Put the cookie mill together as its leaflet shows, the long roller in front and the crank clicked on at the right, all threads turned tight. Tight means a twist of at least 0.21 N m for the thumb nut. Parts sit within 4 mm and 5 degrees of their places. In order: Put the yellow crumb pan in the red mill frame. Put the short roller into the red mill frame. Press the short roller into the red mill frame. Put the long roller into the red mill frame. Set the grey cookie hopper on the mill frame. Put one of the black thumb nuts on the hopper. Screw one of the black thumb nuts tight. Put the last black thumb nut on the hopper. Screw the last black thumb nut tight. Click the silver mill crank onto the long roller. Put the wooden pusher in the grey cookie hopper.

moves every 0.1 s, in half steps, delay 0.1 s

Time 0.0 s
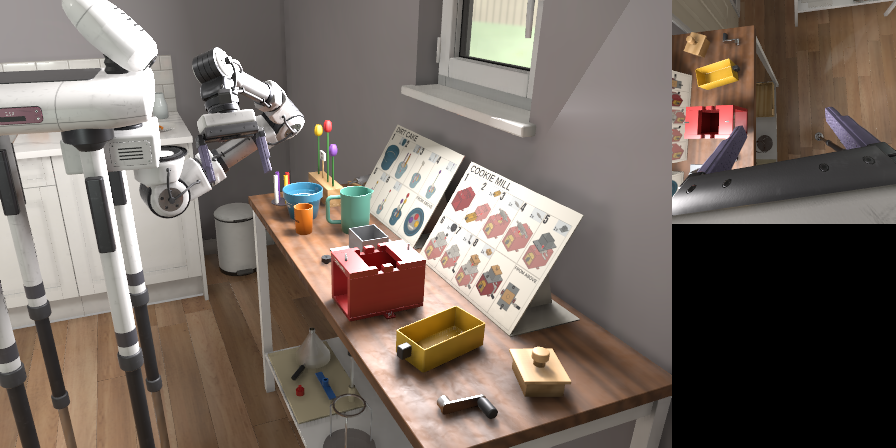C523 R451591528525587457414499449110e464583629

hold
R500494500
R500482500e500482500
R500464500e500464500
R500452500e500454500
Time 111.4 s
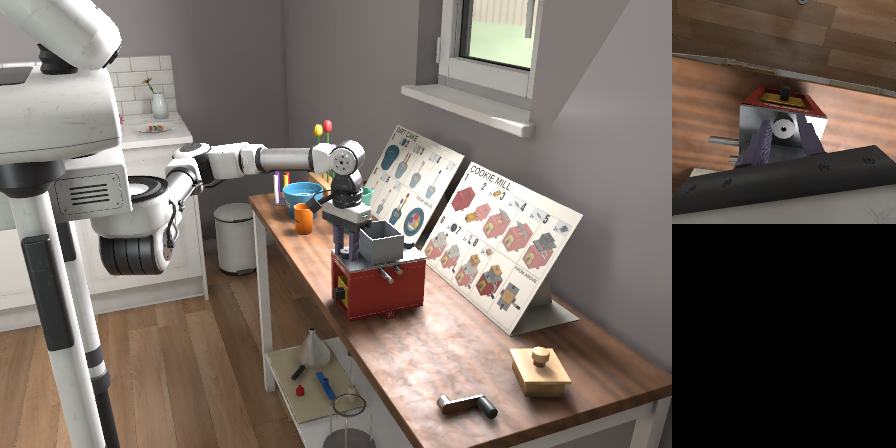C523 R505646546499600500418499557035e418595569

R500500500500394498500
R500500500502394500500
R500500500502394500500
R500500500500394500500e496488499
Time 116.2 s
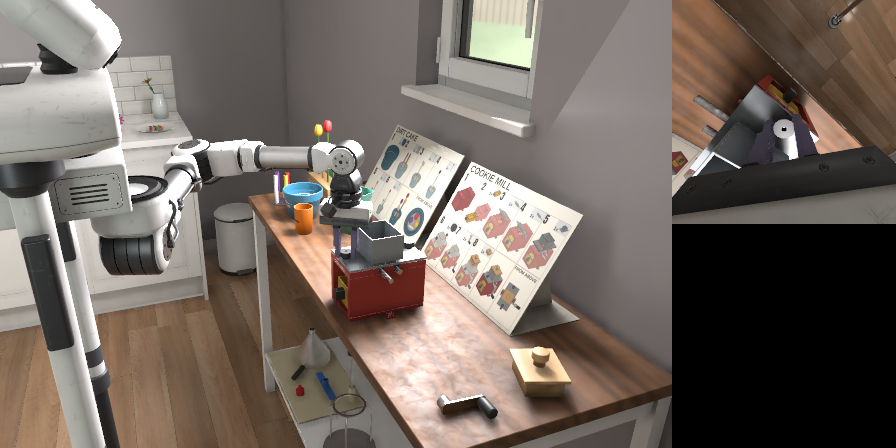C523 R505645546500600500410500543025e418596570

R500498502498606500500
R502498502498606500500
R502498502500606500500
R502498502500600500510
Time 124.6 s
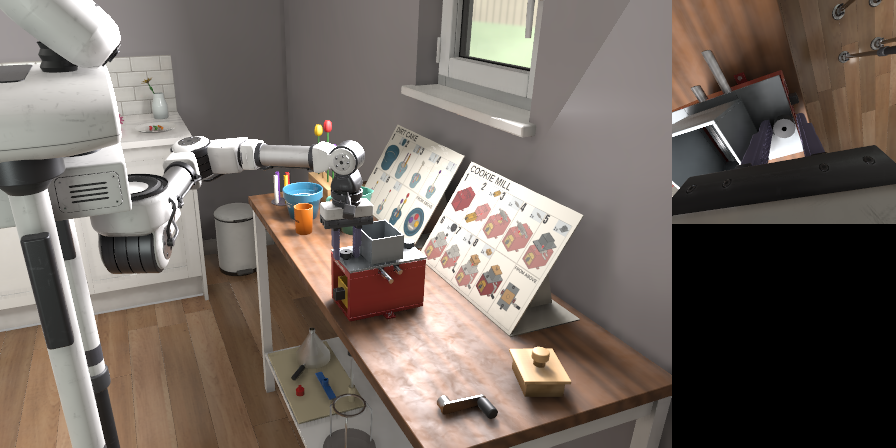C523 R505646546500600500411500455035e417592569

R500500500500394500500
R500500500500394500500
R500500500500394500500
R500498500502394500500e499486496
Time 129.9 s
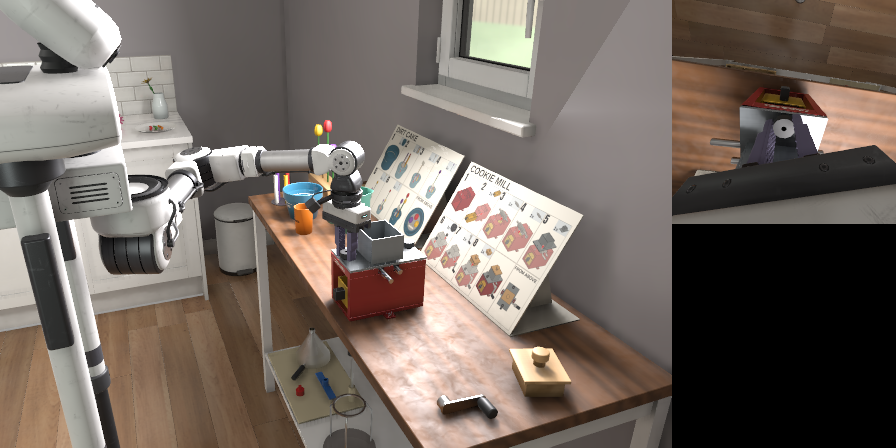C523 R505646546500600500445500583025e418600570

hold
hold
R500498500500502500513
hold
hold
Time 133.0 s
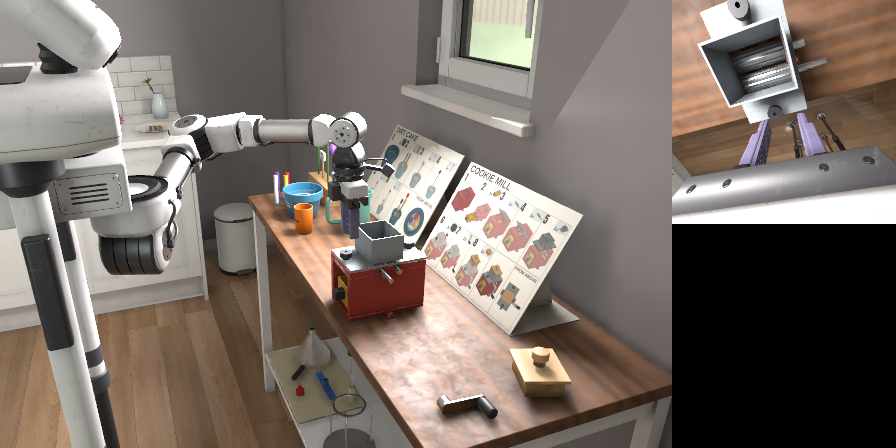C523 R509628540505600502530500405038e420580566

R552510411507500478500
R550526413507500478500
R548534413505498478500
R546540414505498478500e561508487
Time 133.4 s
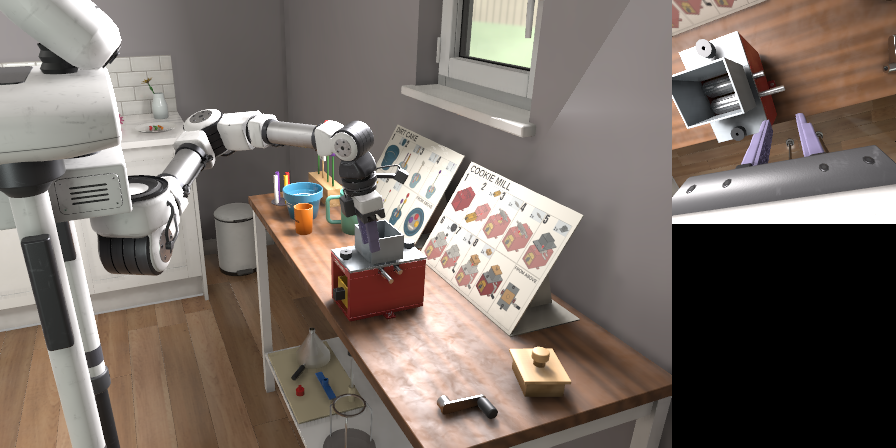C523 R521630519522597508531501405028e433577563

R547542416506500480500e568512483
R547544418506500480500
R547542416505498478500
R545542416507498478500
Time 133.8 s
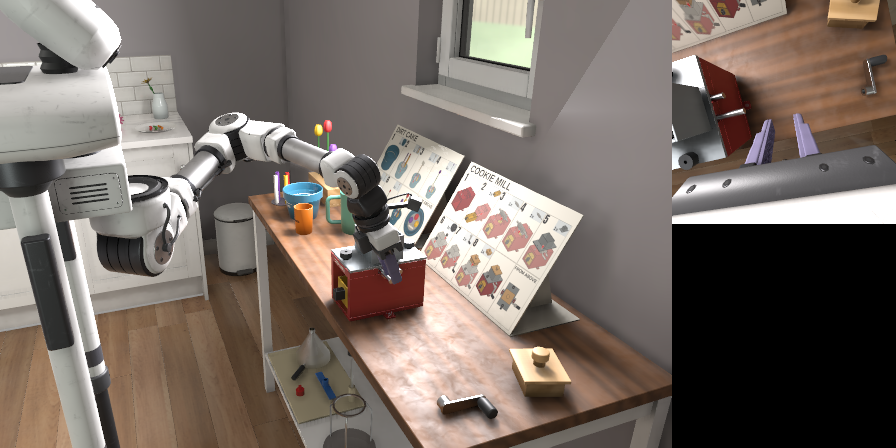C523 R531639501535593513532501405028e449579558

R545542416507500478500
R547542418506500480500
R547542418506500480500
R547542418506500480500
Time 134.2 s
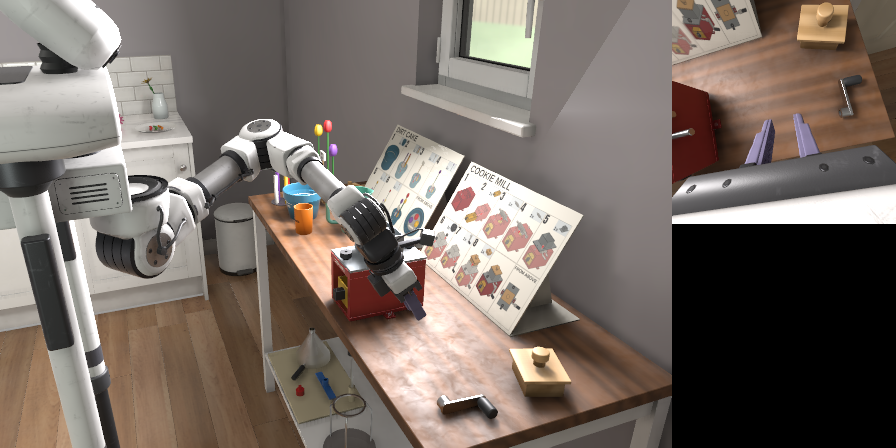C523 R539647485547586517532501405028e462580550

R545540416507498478500
R542538421508498480500
R539536428506500482500
R534530441505500485500
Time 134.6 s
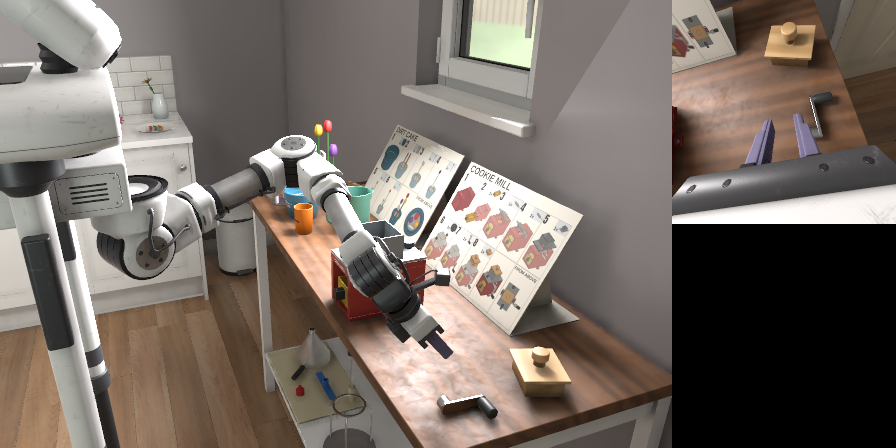C523 R550657465560577522533501406028e483588532

R523522456502500489500
R513510477501500494500
hold
hold
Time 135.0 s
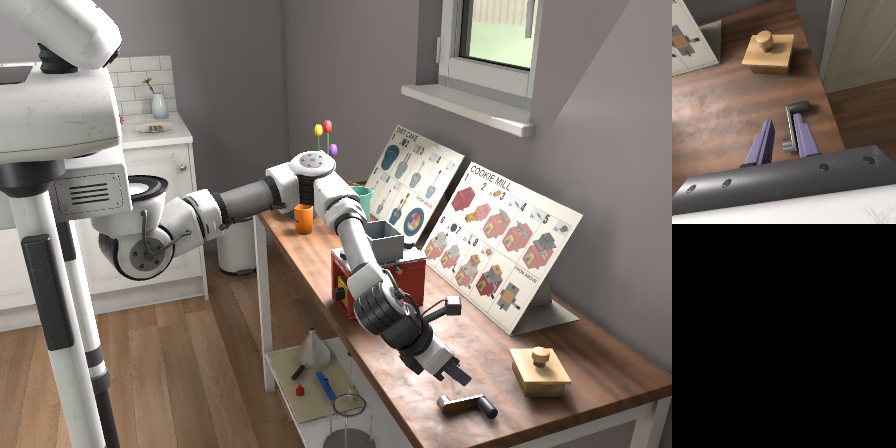C523 R554661457566572523534500406028e488591526

hold
R504526499
R508552498
R510560500500502500500
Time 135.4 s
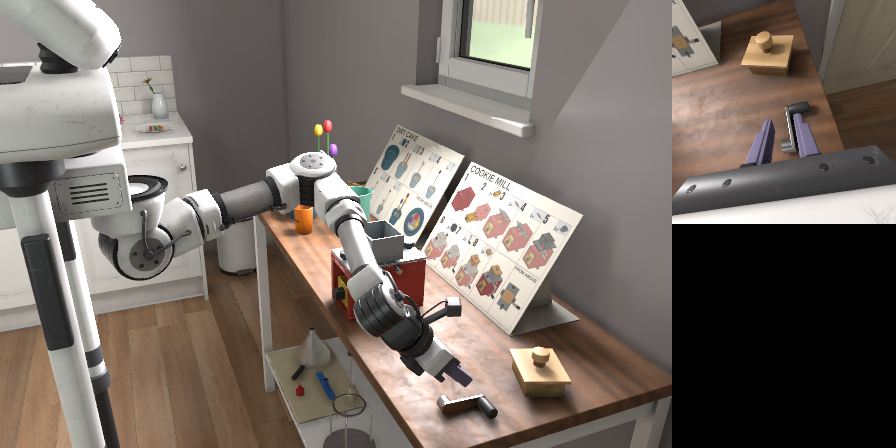C523 R555665457565572523533500406028e489595525

R510556500
R508546500
R509538502
R505522503
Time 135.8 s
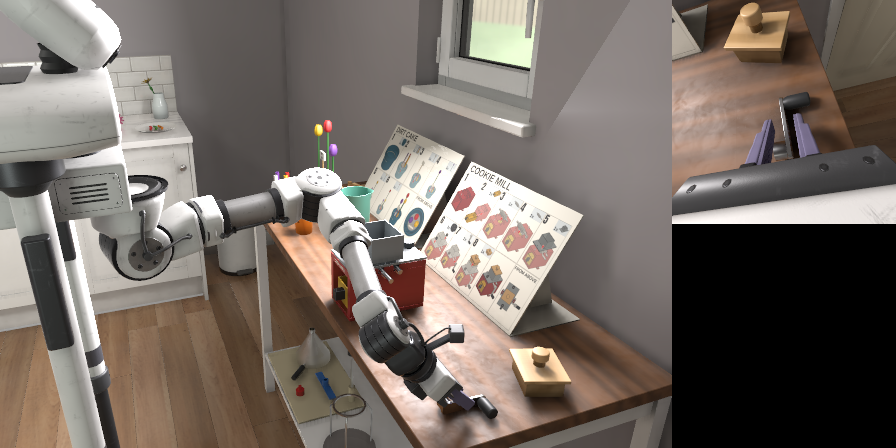C523 R557676457566572523533500405028e490601524

hold
hold
hold
R502498500500500500472
hold
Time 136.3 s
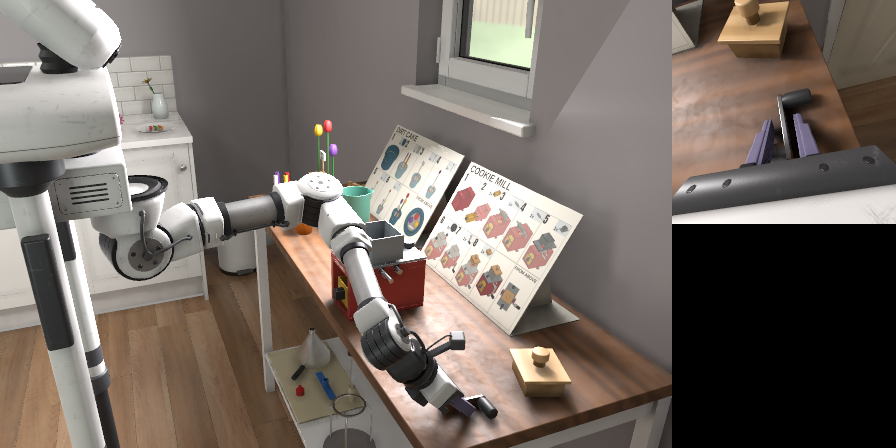C523 R557678457566572523533500405028e490602524

R500500500
hold
hold
hold
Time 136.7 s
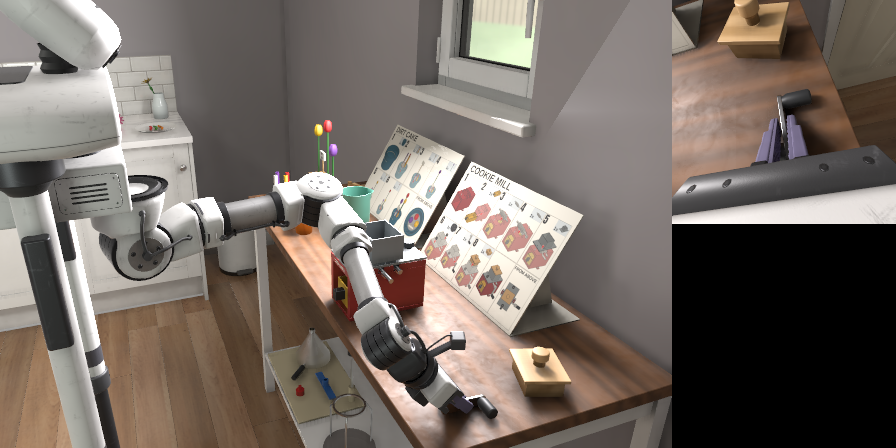C523 R557678457566572523533500405006e490602524

hold
hold
R500476502e498478500
R497452507500500502500
R490440527496500511500
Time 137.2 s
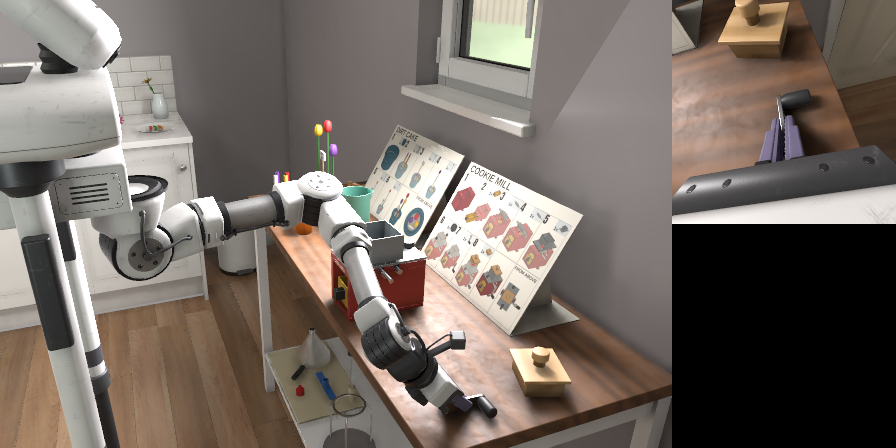C523 R557674458566572523533500405005e489598525

R478444550494498520500
R473458572489498525500
R467474581488498529500
R466482587489498533500
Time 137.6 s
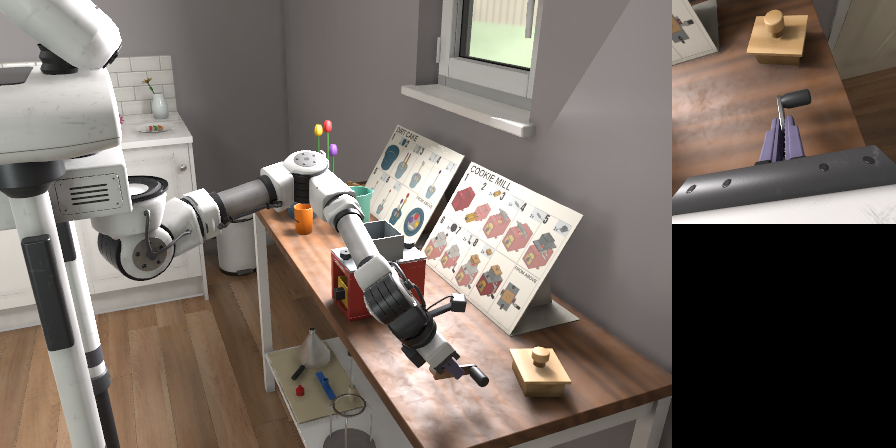C523 R553664470554582519533500406005e479591538

R466482587489498533500
R466482587487500534500
R464482588487500534500
R464482588487498534500
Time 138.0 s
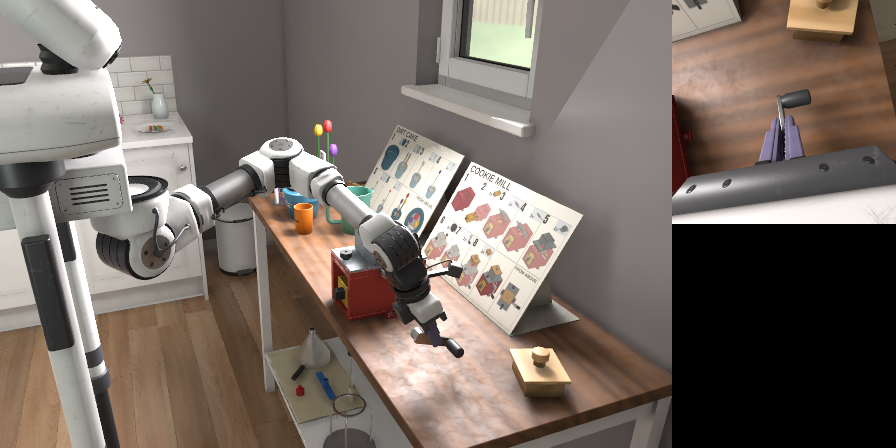C523 R546661486535593513534500406005e469589548

R466480585489498533500
R467480581490498531500
R469482574490498529500
R475486563491500525500
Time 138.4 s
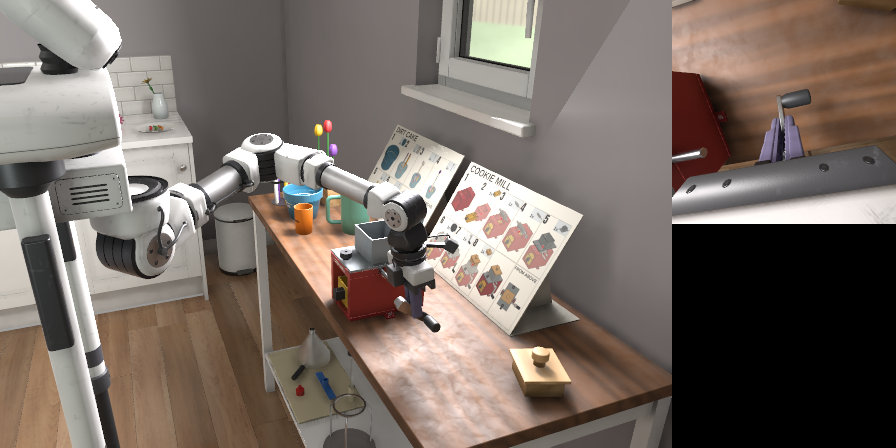C523 R538656506509600503535500406005e457588556

R481488545494500518500
R491494525
hold
R500500500
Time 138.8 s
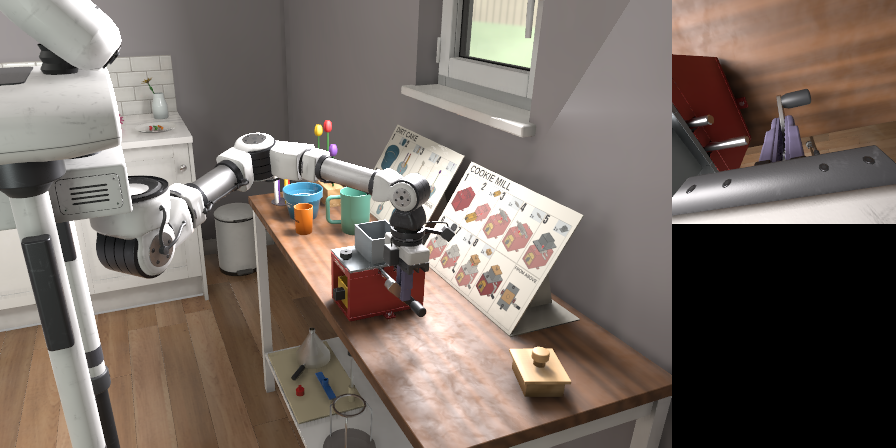C523 R535654514499600499535500407005e455589557

hold
R500500502
R507508515
R514516528
R513518532
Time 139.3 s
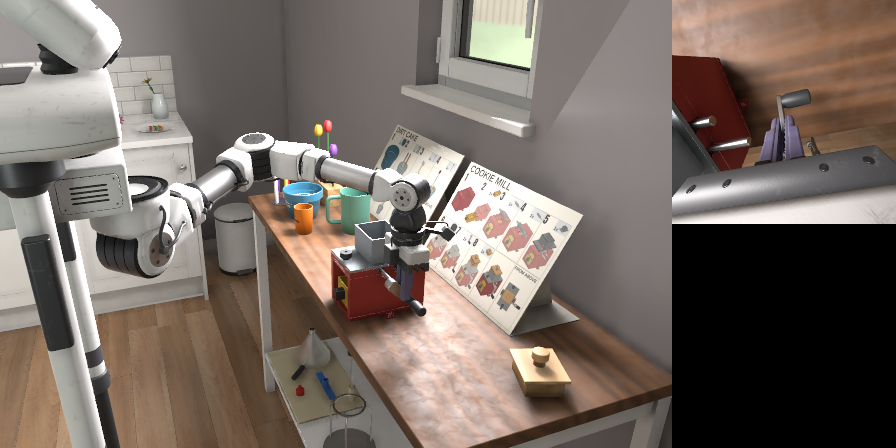C523 R536656516499600500536500407005e455590557

R506514529
R499506523
R496500519
R494498518
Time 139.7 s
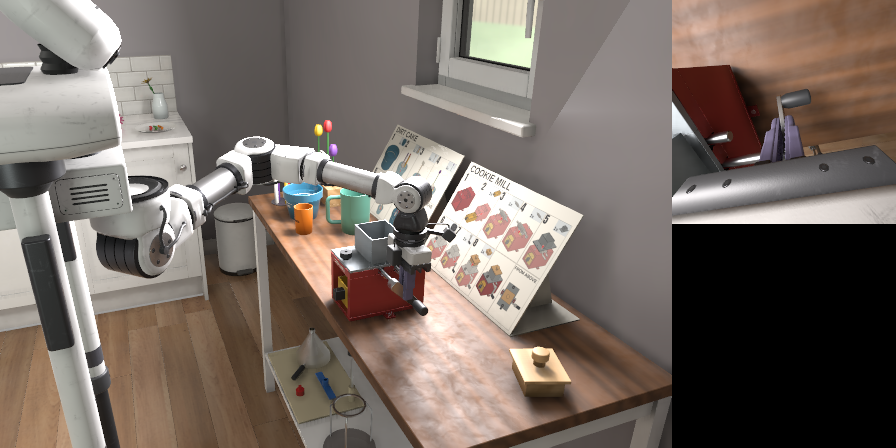C523 R537658522499600500536500407005e454591558

R495498515
R496498509
hold
hold
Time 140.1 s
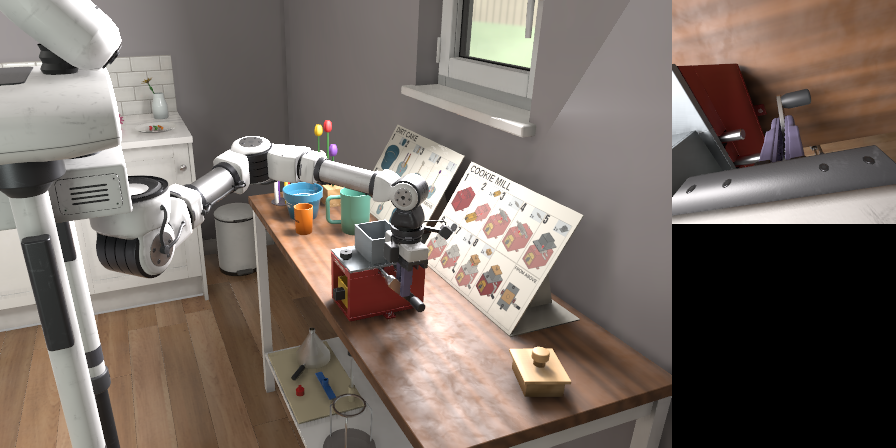C523 R536658525499600500536500407005e452591559

hold
R497500507
R495500513
R494500518
R493500516
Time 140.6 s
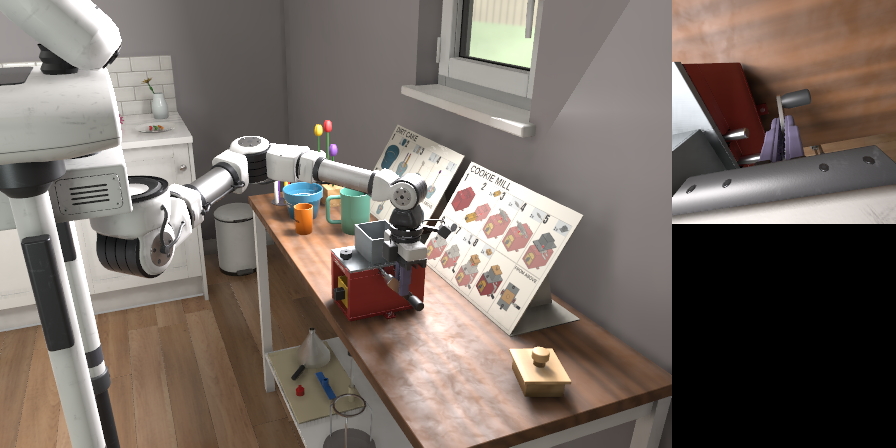C523 R535658527499600500536500407005e451591560

hold
R497500507
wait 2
R500500500
R503500495
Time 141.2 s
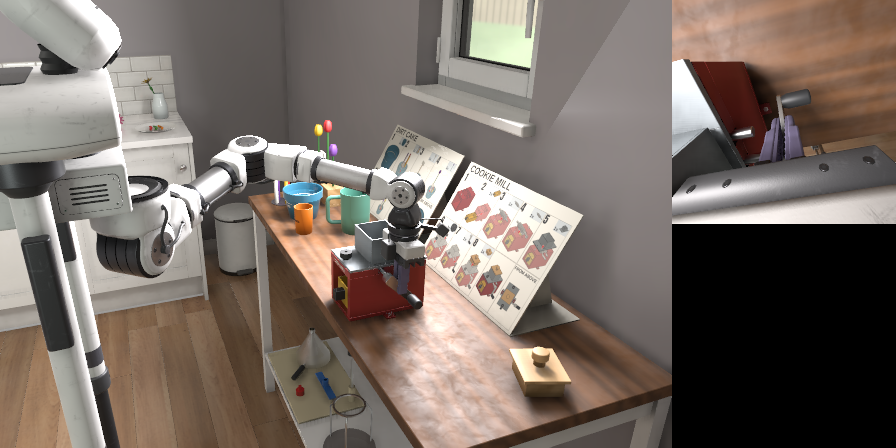C523 R535658527499600500535500406005e450591560

R504500491
R505500487
R504500489
hold
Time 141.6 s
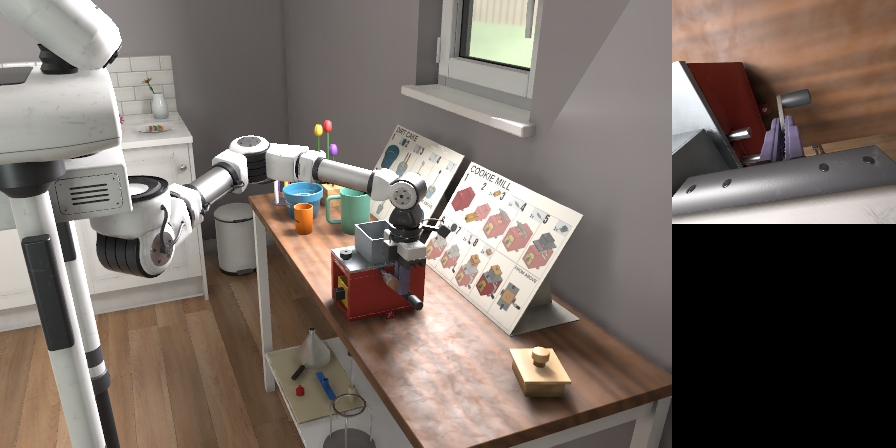C523 R535658527499600500535500406005e451591560

hold
R500500498
R498500502
R499500504
hold
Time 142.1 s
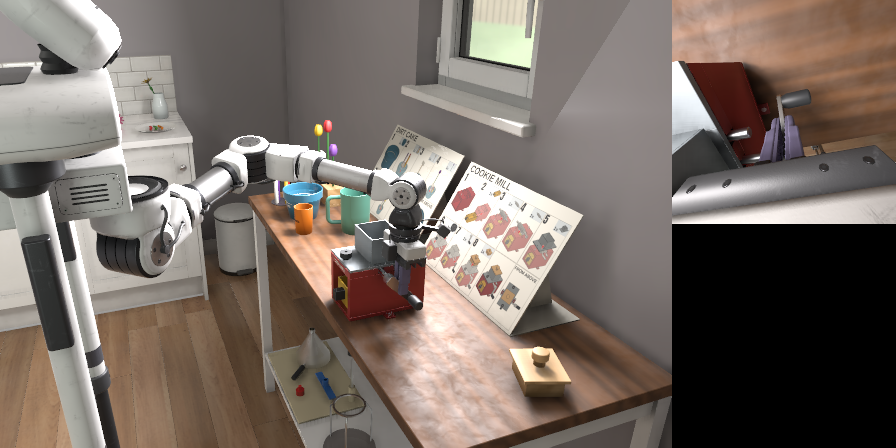C523 R535658527499600500535500406005e451591560

hold
R500500500
R500500500500500500517
hold
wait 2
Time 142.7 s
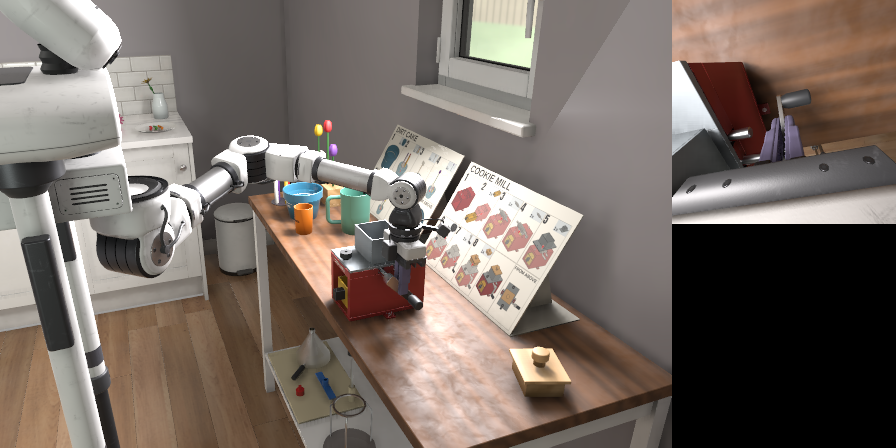C523 R535658527499600500536500407005e451591560

hold
hold
hold
hold
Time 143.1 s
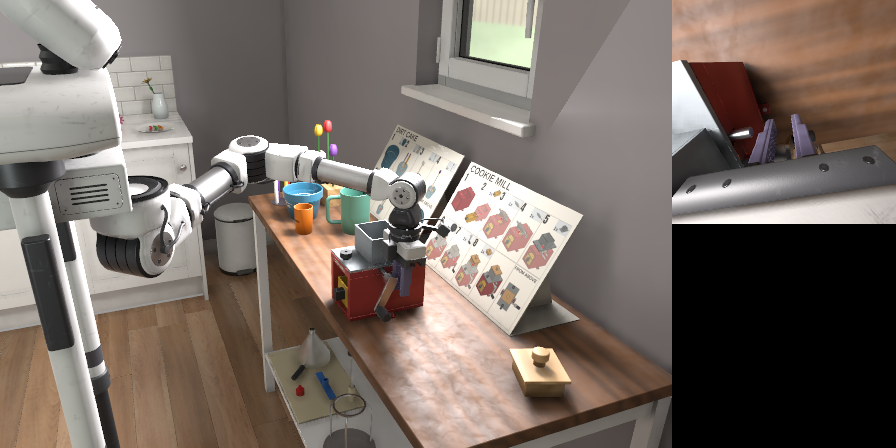C523 R535658527499600500536500407022e451591560

hold
hold
hold
hold
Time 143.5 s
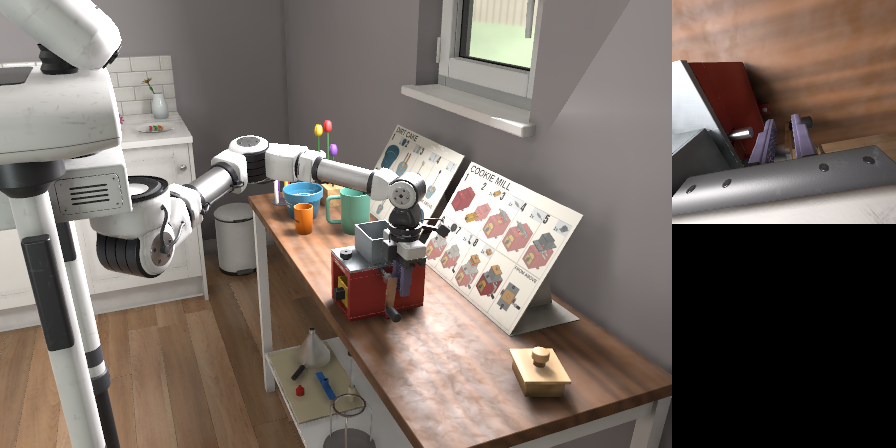C523 R535658527499600500536500407022e451591560

hold
hold
hold
R500496500
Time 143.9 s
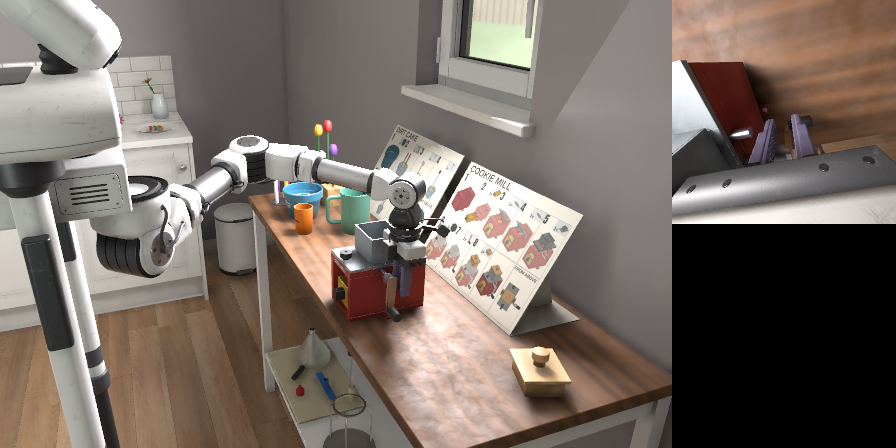C523 R535658527499600500536500407022e451591560

R500476500
R503452497
R516438488501502494500
R531440473501506487500
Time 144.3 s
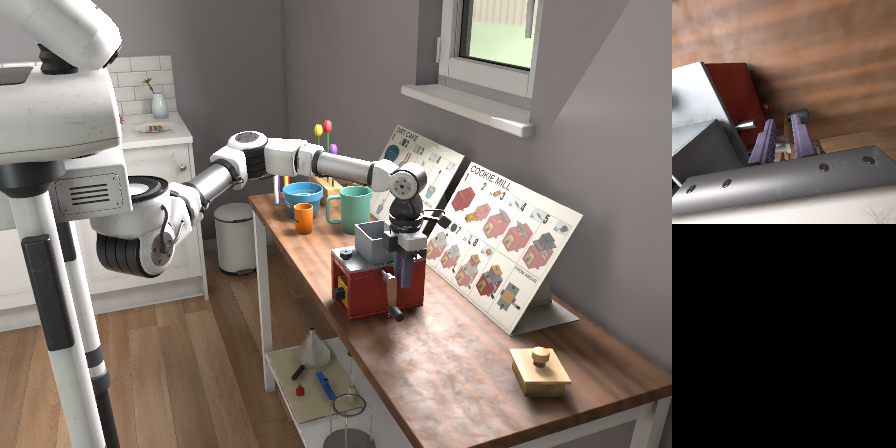C523 R537649526501600500535500406022e451587559

R554464455502510479500
R572492439504512472540
R581510431506514470500
R583514430505514468500
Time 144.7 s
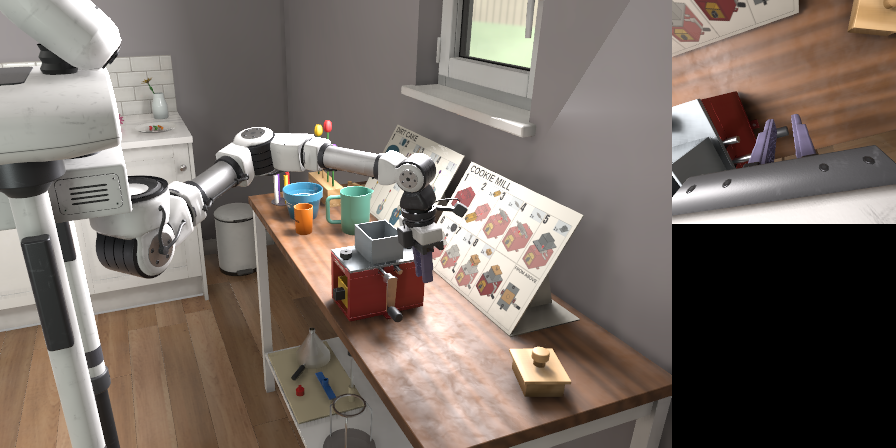C523 R550645514518598502527497404022e458586554

R581514431505512468500
R581514431507512468500
R581514431507514466500
R581514431505514466500
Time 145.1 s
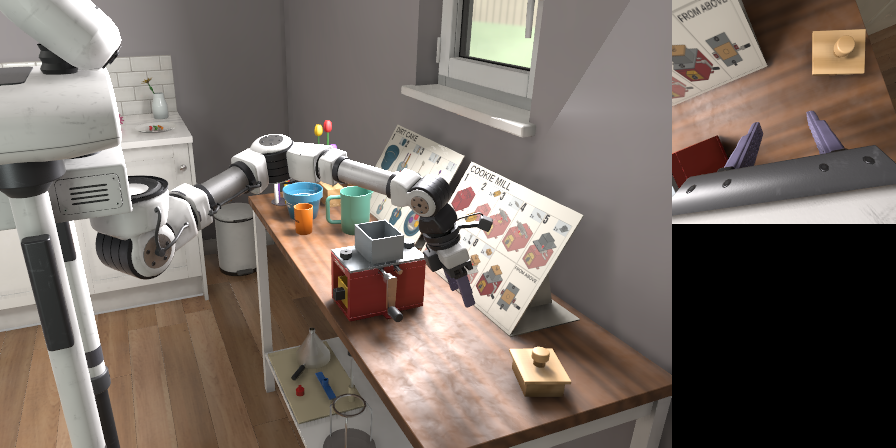C523 R566648501538592503518496402062e466588550

R581512431505514468500
R581512431507514468500
R577512434505512468500
R569510440506512470500
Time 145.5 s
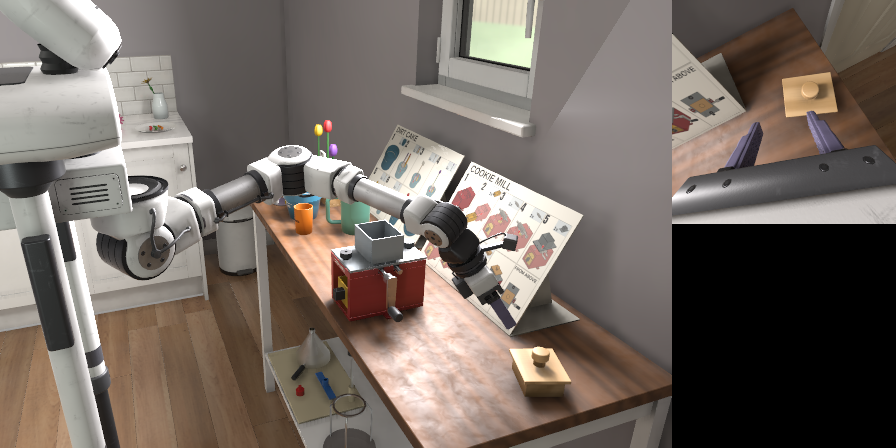C523 R585651485561580502506498400062e478593540

R557508451505510476500
R541506464502506483500
R522504481502504489500
hold
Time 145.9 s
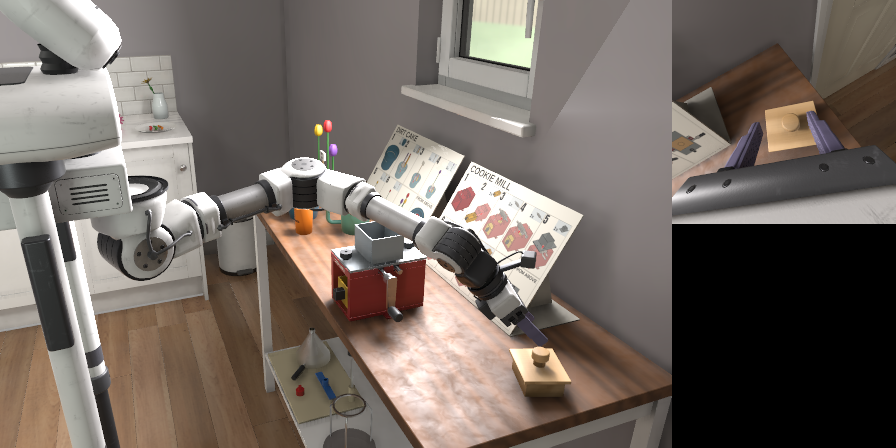C523 R594652476570571500500500400062e483597534

hold
R500500500
R502504500
R507522496
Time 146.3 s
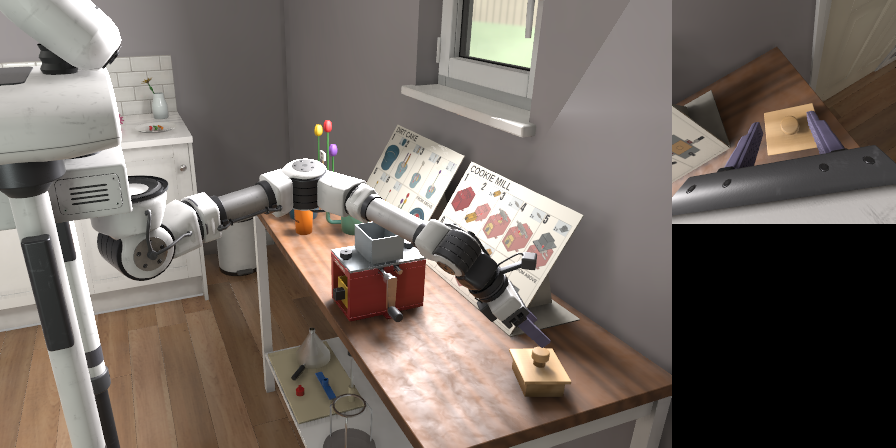C523 R594652476571571500500500400062e483597534

R513540495
R513550495
R512548497
R510540498500502500500
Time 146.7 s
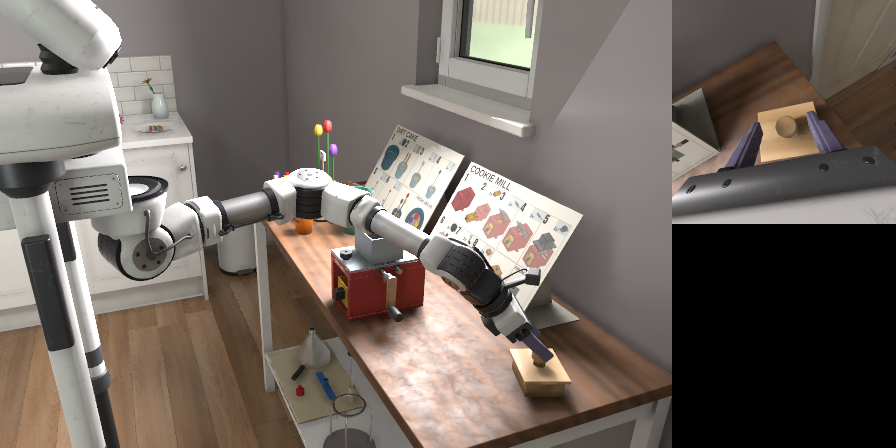C523 R596661475571571500500500400062e485603532

R508532500
R504518501
hold
R500500500
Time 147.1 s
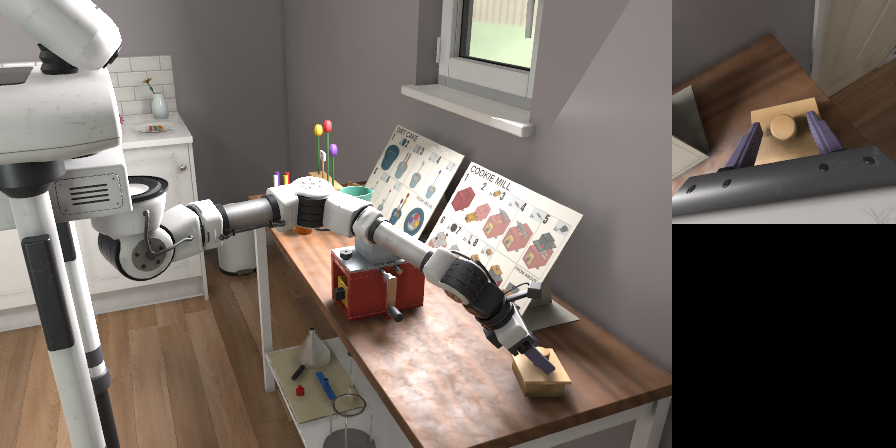C523 R597666475571571499499500400062e486606531

hold
R500500500500500500460
R500500500500500500460
R500500500500500500460
R500500500500500500460
R500500500500500500460
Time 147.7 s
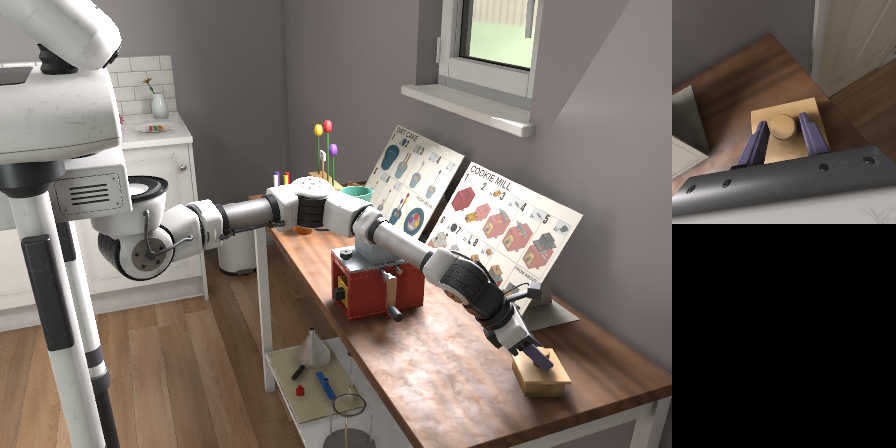C523 R597666475571571499499500400032e486606531

R500500500500500500468
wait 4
R498470502
R493442506500498500500
R474424522500496500500
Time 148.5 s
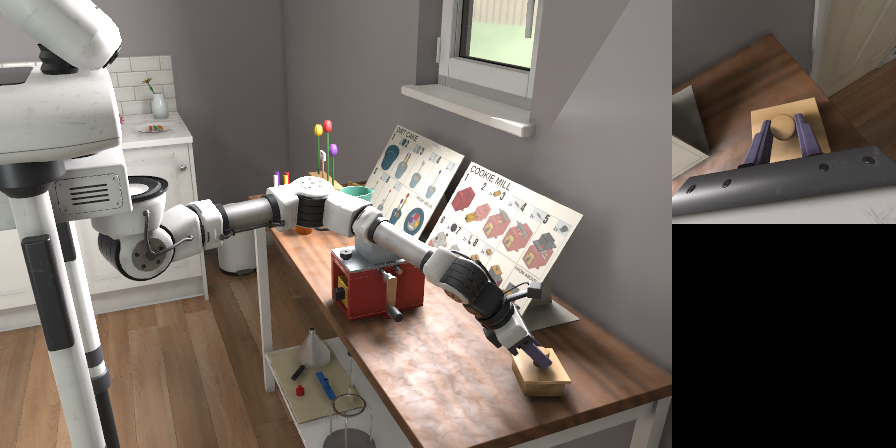C523 R597662476571571500499500400031e485603532

R453422537500494500500e462444543
R438430553500492500500
R428440561500492500500
R423446566500490500500
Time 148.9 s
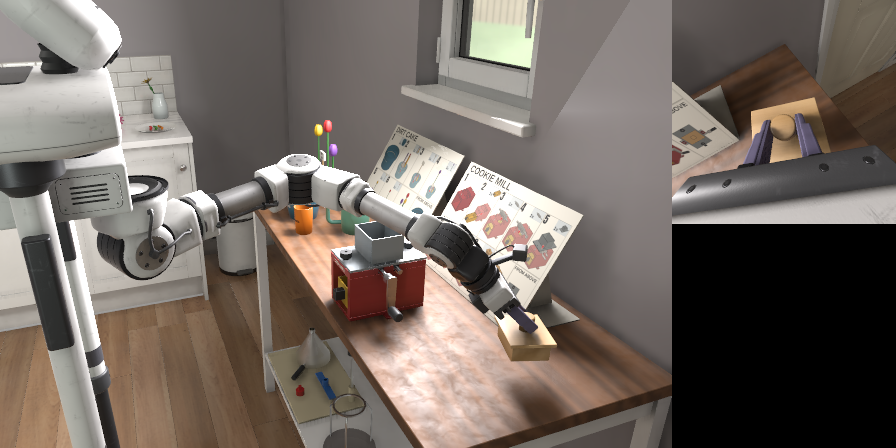C523 R589648483571571502503500400031e478594540

R423446566500490500500
R422446564500490500500
R422446564500490502500e420456544
R423446566500490502500e416456539
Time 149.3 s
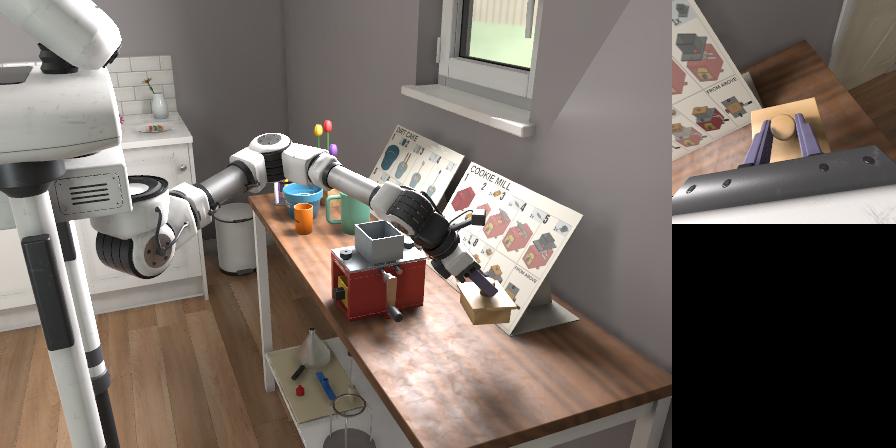C523 R570635498570571508511500401031e458584554

R423444566500490500500e410460536
R423446566500490500500e407466533
R423446566500490500500e404468528
R422446564500490500500e406492529
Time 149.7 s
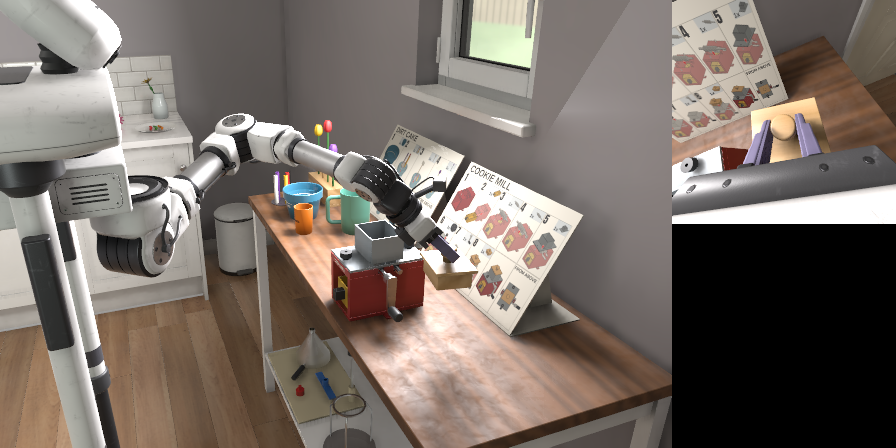C523 R554624512569571513518500402031e438576561

R421448567500490502500e406516531
R421452571500490502500
R422458575500490500500
R421468577500490498500
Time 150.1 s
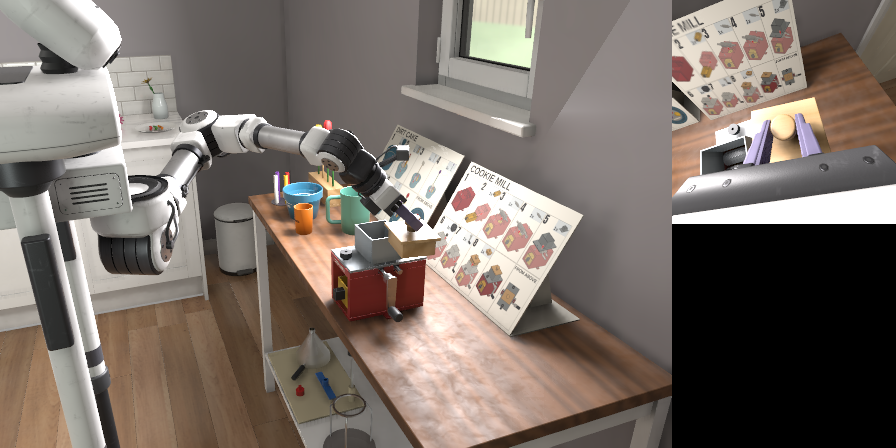C523 R539614525568571517524500403031e423578565

R422482581500490498500
R423494579500490500500
R423504570500490500500
R432512546500492500500
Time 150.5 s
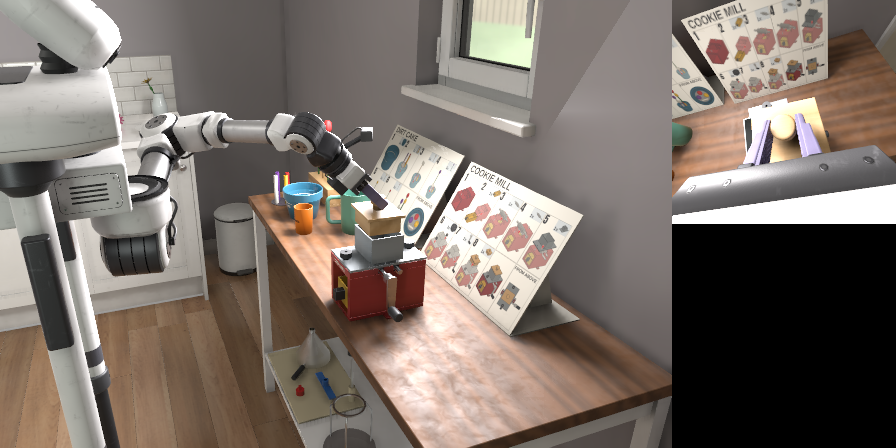C523 R520610543567571523532500405031e396582566

R448516524500494500500
R471512508500496500500
hold
hold
